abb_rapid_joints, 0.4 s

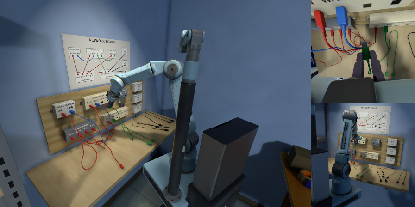R joints -17 13 26 103 -28 47 8, 475 309 1135, 39 23 -89, 50 -86 0, 15. Torso joints 506. Base. Camera -395 556 1496, 76 -54 -36, -56 -83 6
MoveAbsJ [-16.6,13.0,25.6,102.6,-27.7,46.8,7.6], vmax, fine, tool0;
g_MoveTo 14.6;
Set_torso [505.6];
Set_base [0.0,0.0,0.0];

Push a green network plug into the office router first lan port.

MoveAbsJ [-22.5,19.1,21.6,93.2,-35.7,52.6,18.1], vmax, fine, tool0;
g_MoveTo 0.0;
Set_base [0.0,0.1,0.0];
